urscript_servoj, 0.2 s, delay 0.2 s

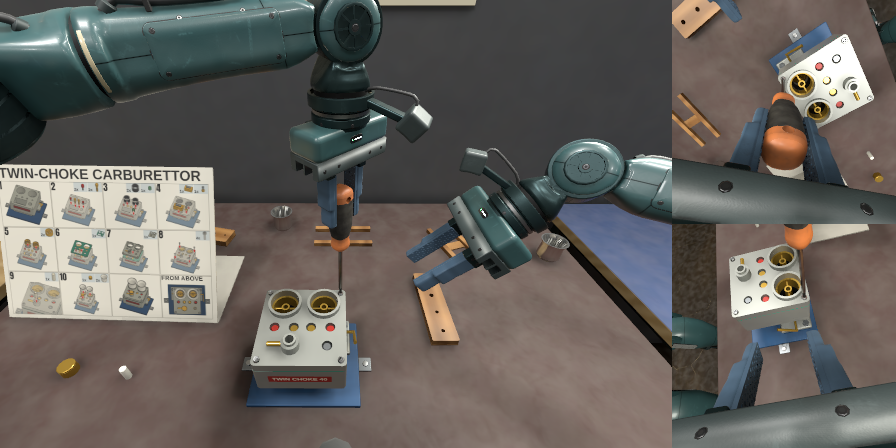R joints 95 62 -94 114 125 -55 -49, 415 -118 219, 1 72 -70, 100 0 1, 43. L joints 111 12 -92 82 111 -95 -65, 450 -7 290, 0 -1 -100, -69 72 0, 31. Torso joints 377. Base. Head 0 37. Camera 116 0 519, 80 0 -60, 0 -100 0
servoj([1.6667, 1.0737, -1.6459, 1.9886, 2.1752, -0.9552, -0.8465]) # right
rq_move(155) # right
servoj([1.9437, 0.2013, -1.6033, 1.4376, 1.9296, -1.6544, -1.1272]) # left
rq_move(184) # left
set_torso([0.377])
set_base([0.000, 0.000, 0.0000])
set_head([-0.0017, 0.6461])

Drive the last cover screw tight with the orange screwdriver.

servoj([1.6847, 1.0559, -1.6362, 1.9976, 2.1712, -0.9565, -0.8068]) # right
rq_move(139) # right
servoj([1.9524, 0.2012, -1.5910, 1.4240, 1.9414, -1.6700, -1.1186]) # left
rq_move(255) # left
set_base([0.000, 0.000, -0.0002])
